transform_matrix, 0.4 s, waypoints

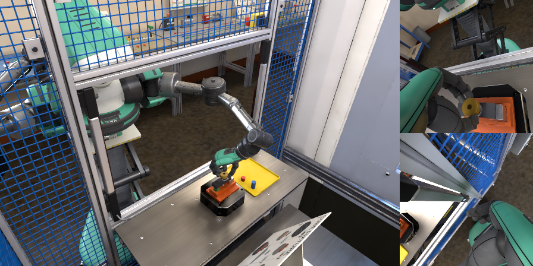R 282 -107 378, 19 79 -58, 35 -60 -72, 96, tips 15 -12 123, 21 106 124, 4 106 125, -13 107 122, -28 104 102. L 543 253 137, -1 0 -100, 81 58 -1, 24, tips 15 -26 124, 23 -66 125, 6 -65 125, -10 -43 56, -22 -42 51. Base. Camera 1100 -258 821, -67 48 -56, 57 82 2
right matrix: 0.918 0.351 0.185 0.282 0.071 -0.604 0.794 -0.107 0.390 -0.716 -0.579 0.378; gripper: 0.096; thumb: 0.015 -0.012 0.123; index: 0.021 0.106 0.124; middle: 0.004 0.106 0.125; ring: -0.013 0.107 0.122; little: -0.028 0.104 0.102
left matrix: -0.581 0.814 -0.015 0.543 0.814 0.581 -0.005 0.253 0.005 -0.015 -1.000 0.137; gripper: 0.024; thumb: 0.015 -0.026 0.124; index: 0.023 -0.066 0.125; middle: 0.006 -0.065 0.125; ring: -0.010 -0.043 0.056; little: -0.022 -0.042 0.051
base: 0.000 0.000 0.000

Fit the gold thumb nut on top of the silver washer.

right matrix: 0.918 0.352 0.185 0.281 0.071 -0.603 0.794 -0.106 0.391 -0.716 -0.579 0.378
left matrix: -0.418 0.908 -0.020 0.542 0.908 0.419 0.004 0.253 0.012 -0.016 -1.000 0.137; gripper: 0.010; thumb: 0.016 -0.041 0.120; index: 0.023 -0.060 0.123; middle: 0.006 -0.059 0.123; ring: -0.011 -0.044 0.055; little: -0.021 -0.042 0.051
